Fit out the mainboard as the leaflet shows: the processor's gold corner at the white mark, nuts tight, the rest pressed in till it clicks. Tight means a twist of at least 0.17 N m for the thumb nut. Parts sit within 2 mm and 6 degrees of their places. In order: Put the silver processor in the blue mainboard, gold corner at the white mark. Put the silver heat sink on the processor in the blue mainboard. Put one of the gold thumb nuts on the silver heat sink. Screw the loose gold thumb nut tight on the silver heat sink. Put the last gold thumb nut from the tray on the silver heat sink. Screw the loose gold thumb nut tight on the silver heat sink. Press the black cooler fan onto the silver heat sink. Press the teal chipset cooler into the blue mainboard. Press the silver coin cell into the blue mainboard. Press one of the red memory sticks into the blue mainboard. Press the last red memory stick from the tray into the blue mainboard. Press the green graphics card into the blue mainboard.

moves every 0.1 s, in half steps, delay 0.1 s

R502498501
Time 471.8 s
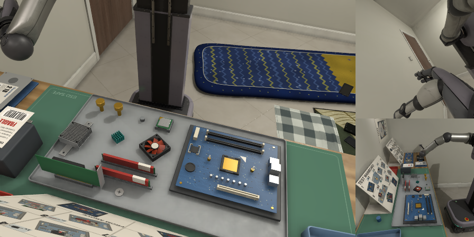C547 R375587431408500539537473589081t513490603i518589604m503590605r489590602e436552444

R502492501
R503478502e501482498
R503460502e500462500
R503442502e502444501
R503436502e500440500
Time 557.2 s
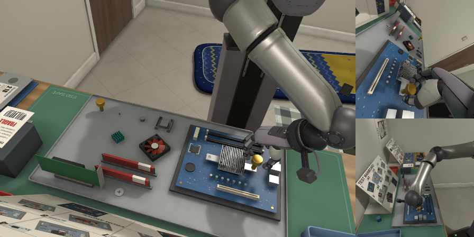C547 R553625336500600500419500559029t513518604i520560605m505560605r491535550e528550372

R502498501499362502500
R500498503499362502500r500500502e448458520
R502498504500362500500
R502498504500362500500r500500501
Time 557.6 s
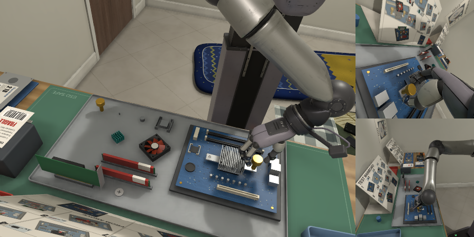C547 R553625336500600499401500484031t513518604i520560605m506561605r491534555e522543374

R502496504500362500500
R502498504500362500500e422470550
R502498504500362500500
R500498503500362500500
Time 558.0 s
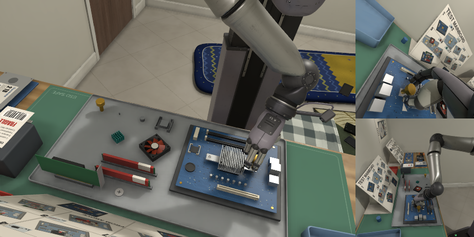C547 R553625336500600500442500418031t512518604i520560605m506561605r491534555e511536381

R500498503500362500500e437476557
R502498501500362500500
R502498501500362500500
R500498497498362499500
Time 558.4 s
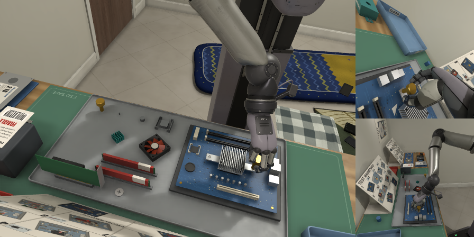C547 R553625337500600501518501402031t512518604i520561605m506561605r491534556e500532389

R498496496498362499500
R498494496498362499500
R498494499500362500500
R500496500502362501500
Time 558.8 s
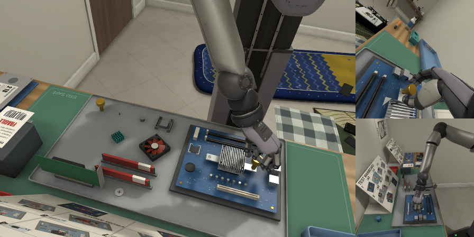C547 R553625336500600499583500444031t512518604i520561605m506561605r491534556e509523386

R500500503502362501500
R502500501502362501500
R503498502503362500500t500504500i499496500m500496500e576554456
R503498502502362501500t500505500i499495500m500495500
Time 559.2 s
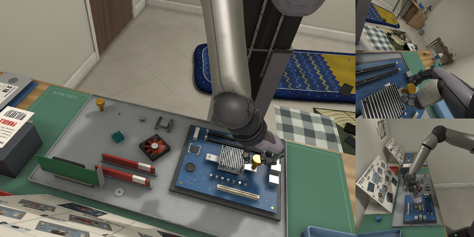C547 R553625336500600499598500520031t512518604i520560605m506561605r491534556e520527378

R503496502502370501500t500505500m500495500
R503498502502404501500t500505500i500495500m500495500
Rt500504500i501500500m500495500
R500498503502490501500t500500499i500499500m500499500
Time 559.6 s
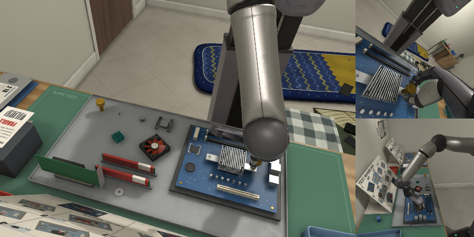C547 R553625336500600499559500580021t513522605i520556605m506556606r491534556e532535372

R500498503500522500500t501512496i499494498m499495497r500500499
R500498503500564500500t502523492i498488497m499490495r500500497
R500498503500600500500
R500498503500626500500i499490497m500489496
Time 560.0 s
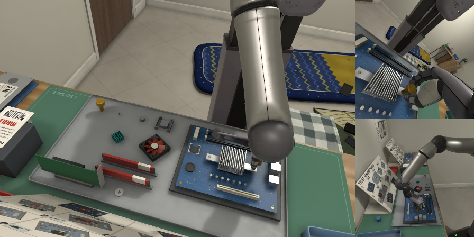C547 R553625336500600500563500578018t512524604i520555605m505555605r491534555e531535372

R500498503500636500500t503522492i499489496r500500498e428444540
R502498504500640500500t503525490i498487495m500487494r500500498
R500498503500640500500t504527489i498487495m499486494r500500498
R502498504500640500500t504528488r500500498
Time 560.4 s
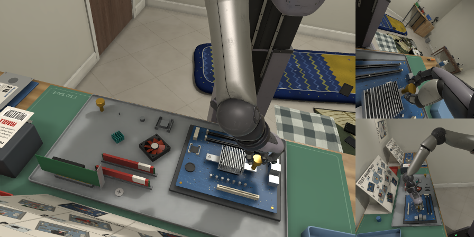C547 R553625336500600500599500515017t512524604i521554605m506555605r491534552e520527378

R502498501500640500500r500500498
R503498502500638500500t505526489r500501498
R503498502500638500500
R502498501500638500500t504525490i497489496m500488495r500501498e427572537
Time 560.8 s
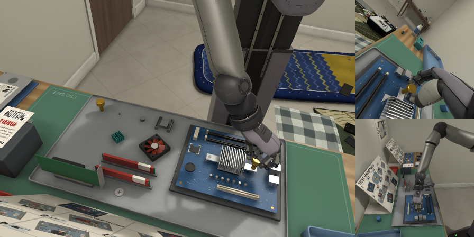C547 R553625336500600500580500439017t512525604i521553605m504554605r491534549e508523386

R500498503500638500500t504524491
R500498503499638502500i498490497r500501499
R502498501499638502500t505523491m500488495r500501499
R502498501499640502500t504522491i498488496e558534446
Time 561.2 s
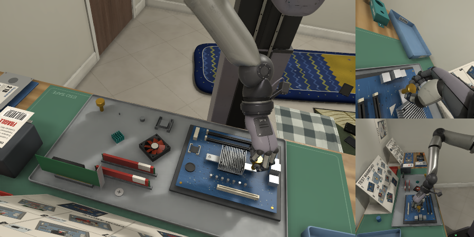C547 R553625336501600501513501401017t512525604i520555605m505555605r491535547e500533390

R502498501499640502500t503522492
R503498500499640502500
R503498500499638502500
R502498501499638502500e575544457
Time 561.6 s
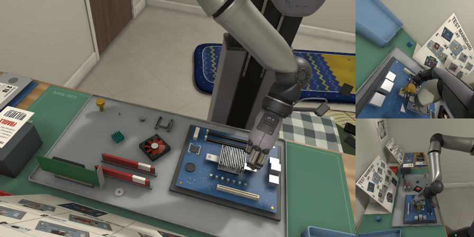C547 R553625336501600501438501422017t513525604i520555605m505554605r491536547e510538381

R502498501499638502500
R502498501500638500500i499489497m500490496
R502498501500638500500
R502498501500638500500
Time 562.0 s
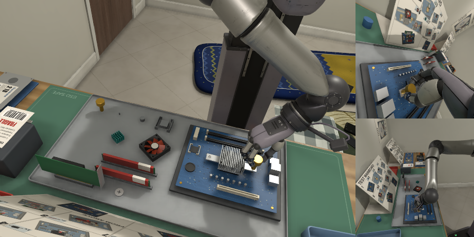C547 R553625336501600500401500489017t513524604i520554605m505554605r491536547e522545374

R500498503502638501500t502521492i498490497e540534488
R500498503502638501500t502520493m500490496
R502498501500630500500t502519493i498491497m500491496
R502498501500594500500
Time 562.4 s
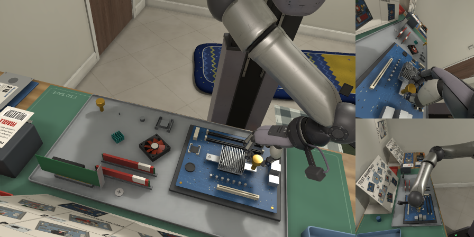C547 R553625336500600500423500563017t512524604i520554605m505554605r491536547e528551372

hold
R500498503500518500500
Rt502520493m500490496
Rt503521493i498490497
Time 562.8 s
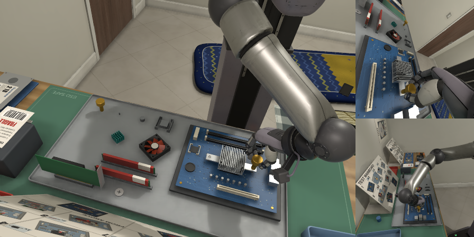C547 R553625336500600500455500589017t512524604i520554605m505554605r491536547e529554372

hold
R503498502499498502500t501511497i499495499m500495498
R503498502499496502500t499500500i501500500m499500500
R503498502500492500500t500499500i500502500m500502500
R502498501500486500500t500497500i500503500m500503500
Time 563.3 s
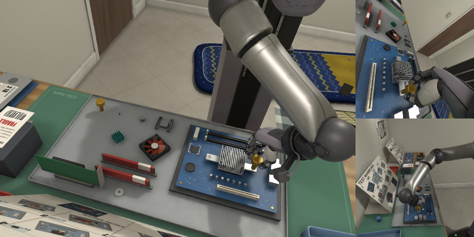C547 R553625336500600500455500589019t512523604i521555605m505555605r491536547e529554372

R502498501500460500500t500497500i499504500m500504500
R502498501500422500500t500495500i500505500m500505500r500499502
R503498502500388500500t500497500i500503500m500503500r500499504
R503498502500370500500i500502500r500499505
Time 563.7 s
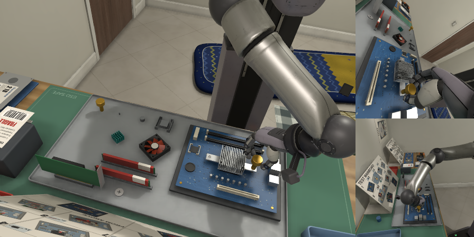C547 R553625336500600500438500579027t512520605i520559605m505559605r491536547e529553372

R502498504499364502500r500499505
R502498504500362500500r500499504
R502498504500362500500r500499504
R502498504500362500500
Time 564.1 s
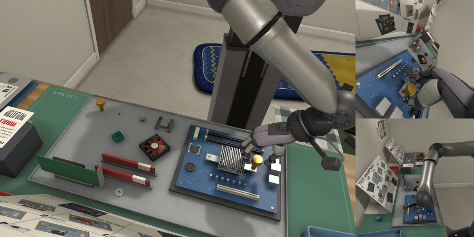C547 R553625336500600500401500514030t512518604i520561605m505560605r492534553e525546373

R500498503500362500500
R500498503500362500500
R500498503500362500500
R502498504500362500500e423470552
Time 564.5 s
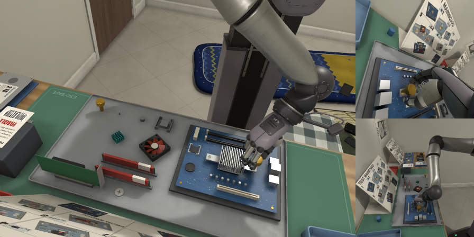C547 R553625336500600500420500439030t512518604i520561605m505560605r492534556e516538377

R502498504500362500500
R502498504500362500500
R500498503500362500500
R502498501498360499500
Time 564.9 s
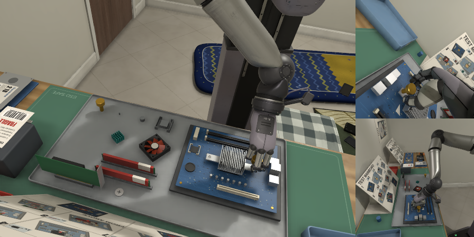C547 R553625336500600501487501401030t512518604i520561605m505560605r492534556e504533386

R501498498498362499500
R500496497498362499500
R498496496498362499500
R498496499500362500500e570484456
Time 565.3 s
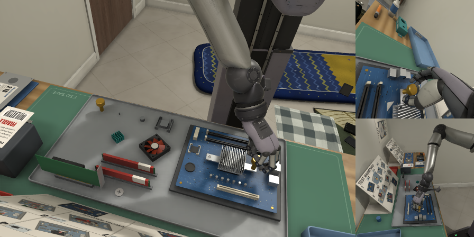C547 R553626337500600500562500422030t512518604i520561605m505560605r492534556e504525388

R499498502502362501500
R500498503502362501500
R502496501502362501500
R502498501502362501500
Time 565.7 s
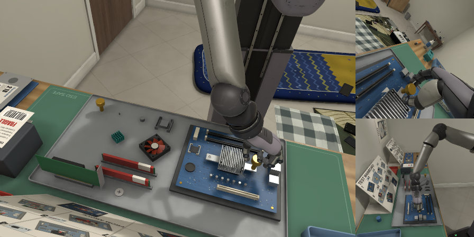C547 R553625336500600499599500489030t512518604i520561605m505560605r492534556e515525381

R502498501502362501500t500505500i500494500m500495500
R503498502502362501500e589552458
R503498502503384500500t500505500i500494500m500495500
R505498504503426500500t500505500i499499500m500499500
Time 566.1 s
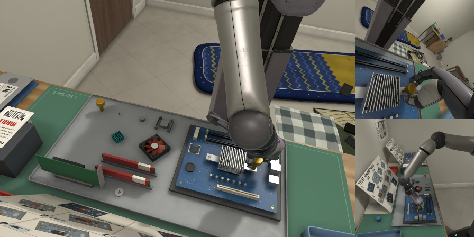C547 R553625336500600499577501564024t512521604i520557606m505558606r492534556e527534374

R502498504502470501500t500502500
R500498503500506500500t501511497i499493498m500494498r500500499
R500498503500542500500t502522492i498486496m500488495r500500497
R500498503500582500500t503530487i498483494m499484493
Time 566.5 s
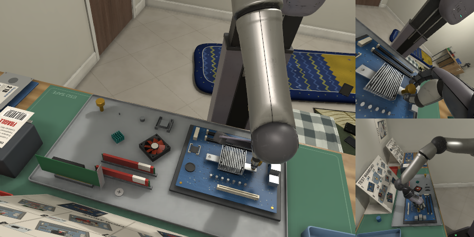C547 R553625336500600500554500584020t513523605i520556606m505556606r492534555e533536372

R500498503500614500500
R503498502500632500500m499485493r500500498
R503496502500638500500t504527488m500485494r500500498
R503496502500640500500t504525489i498486495m500486494r500500498
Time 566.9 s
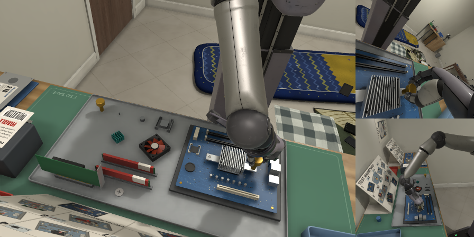C547 R553625336500600500590500544017t512525604i520554605m504555605r492534552e523531376

R502496501500640500500t503524490i498487496m500487495r500500498
R502498501500640500500t503523491i498488496m500488495r500500498
R502498501500638500500t503522492i497489496m500489495r500501498
R502498501500638500500t503521493i498490497m500490496r500501498
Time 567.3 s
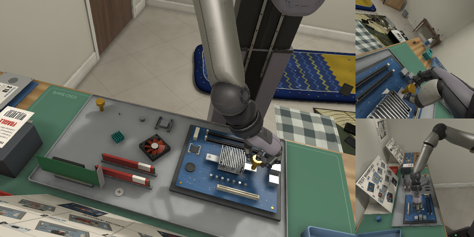C547 R553625336500600500594500466017t512524604i521553605m505554605r492534550e512524384

R502498501500638500500t503520493e431548539
R500498503500638503500t503519493i498491497m500491496r500501499
R500498503500638503500t503519494r500501499
R500498503500638503500
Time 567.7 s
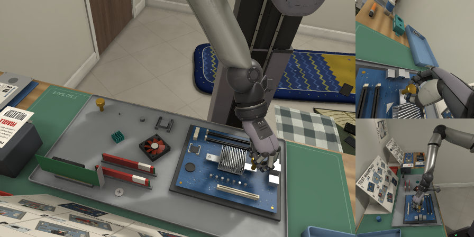C547 R553625336501600501541500409017t511524604i521553605m505554605r492535548e501529390

R500498503499638502500t503519494i498489497m500490496r500501499e543538455
R500498503499638502500t503520493m500489496
R502498501499640502500
R502498501499640502500
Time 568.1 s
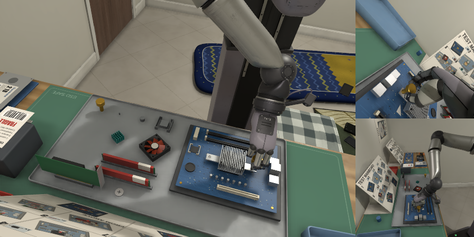C547 R553625336501600501464501407018t513525604i520554606m505555605r491536547e506535384

R502498501499638502500t501519493m500490496
R502498501500638503500e566542465
R500498503502638501500t501518494i498490497m500491497
R502498504502638501500
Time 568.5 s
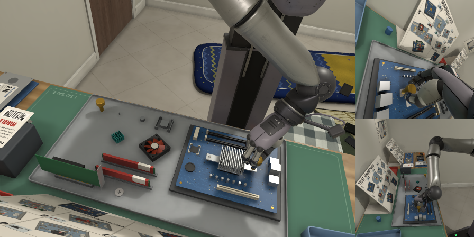C547 R553625336501600500408501460018t512524604i520553606m505554605r491536547e519541376

R502498504500638500500
R502498504500638500500t502518494i499491497
R502498504500638500500i499492497
R503498502500638500500t502517494m499492496
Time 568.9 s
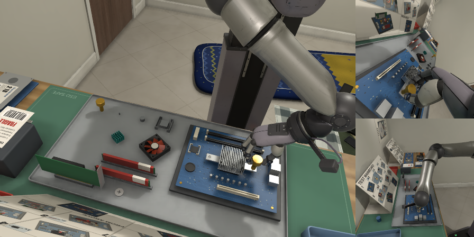C547 R553625336500600500407500538018t512524604i520553606m505554606r491536547e527548373

R503498502500614500500t502517495
R503498502500572500500t502518494
Rt502521493i498490497m500490496
Rt502520493
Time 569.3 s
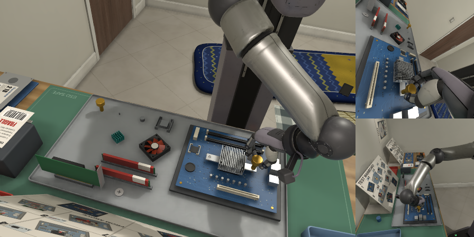C547 R553626336500600500451500587018t512524604i521553605m505554605r491536547e529554372

Rt503523492i498489497m500489496
Rt503524491i498488496
Rt502518494i498491497m500492497
R503498502500496500500t500506499i499497499m500497499
R503498502500494500500t500499500i500501500m500501500
R503498502500488500500t500498500i500502500m500502500
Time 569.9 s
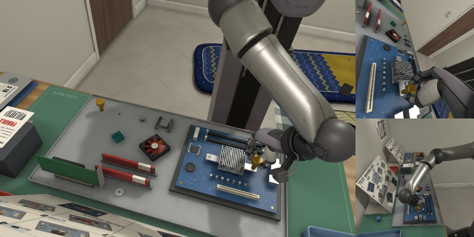C547 R553625336500600500455500589018t512523604i521553605m505554605r491536547e529554372

R503498502500474500500t500497500i500503500m500503500
R503498502499440502500t500496500i500504500m500504500
R502498501497404500500t500496500i499506500m500504500r500499504
R502498501500376500500t500498500i499504500e481470505
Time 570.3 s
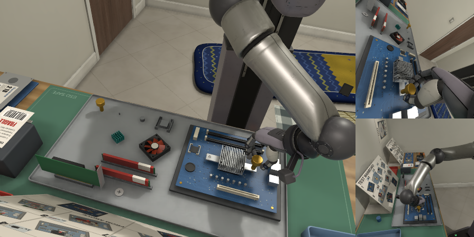C547 R553625336500600500444500583025t512520605i521557606m505558605r491536547e529553372

R500496503500364500500r500499504
R500498503500362500500r500499504
R503498502500362500500r500499504
R503498502500362500500r500499504
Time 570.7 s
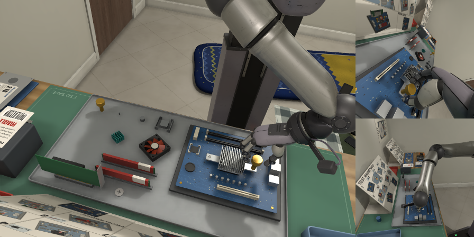C547 R553625336500600500403500524030t512518605i520561606m505560605r492535551e526547373

R502498504499362502500
R502498504500362500500e431460535
R502498504500362500500
R500498503500362500500
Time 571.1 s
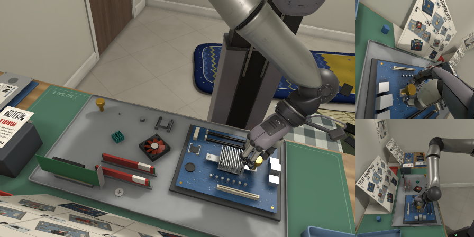C547 R553625336500600500415500447030t512518605i520561606m505560605r492534555e517540377

R500498503500362500500
R502498504500362500500e424476560
R502498504500362500500
R500498503498362499500
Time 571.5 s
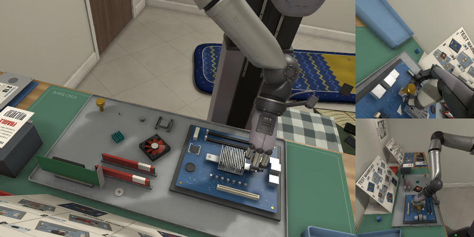C547 R553625336500600501478501403030t512518605i520561606m505560605r492534555e505535385

R500498500498362499500
R500498497498362499500
R498496496498362499500
R498496496500362500500
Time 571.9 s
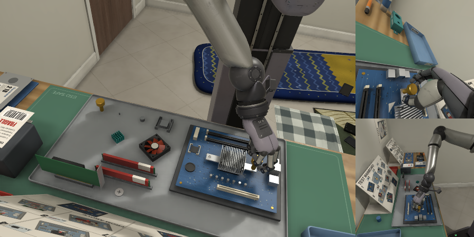C547 R553626337500600500554500416030t512518605i520561606m505560605r492534555e502528389

R498494499500362500500
R500496503502362501500e575514450
R500498503502362501500
R503498502502362501500
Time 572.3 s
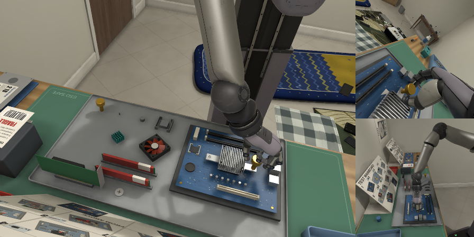C547 R553625336500600499598500479030t512518605i520561606m505560605r492534555e514524382

R503498502503362500500t500505500i500495500m500495500
R503498502502362501500i500494500
R503498502502370501500t500505500i500494500m500495500
R503498502502404501500t500505500i500494500m500497500
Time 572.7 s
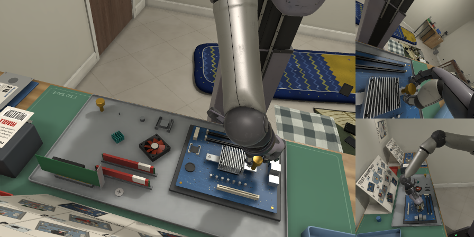C547 R553625336500600499583500556024t512521605i520557606m505557606r492534555e526532374

Rt500504500i500498500m500500499
R500498503502490501500t500506498i499495498m500496498
R500498503500522500500t502518494i498490496m500491496r500500498
R500500503500564500500t503527488i498485494m499486494e467476512
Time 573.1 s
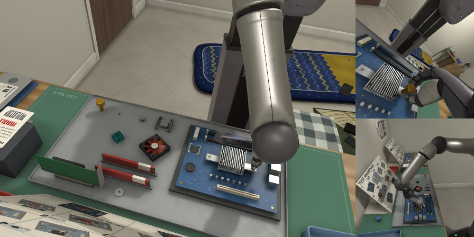C547 R553625336500600500554500584020t513523605i520555606m505556605r492534555e533537372

R500498503500600500500t503524491i498487496m499488496r500500497
R500498503500626500500t503525490i498487496
R502496504500636500500i497486495m500488495r500500498
R502498504500640500500t503526489r500500498
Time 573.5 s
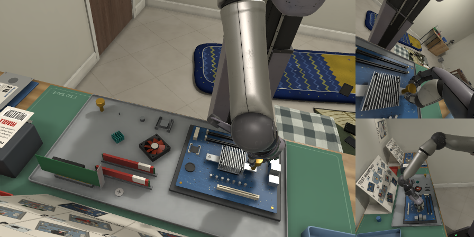C547 R553626336500600500586500552017t512525604i520554605m504554605r492534553e526532374

R503498502500640500500t504526489m500487494r500500498
R502498501500640500500t504525490i498487495m500489495r500500498
R502498501500638500500t504523491i498487496r500500498
R502498501500638500500
